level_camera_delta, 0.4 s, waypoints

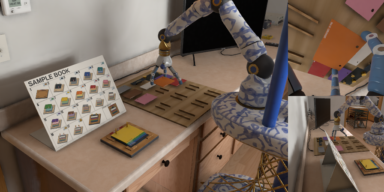R 111 654 1492, 0 100 0, -78 0 63, 142, tips 0 -112 126, 60 31 149, -62 32 149. Base. Camera 1492, 0 45 89, 100 -1 0

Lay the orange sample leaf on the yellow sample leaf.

R442497357499500499494t500500500i486498502m513499502 B500500500
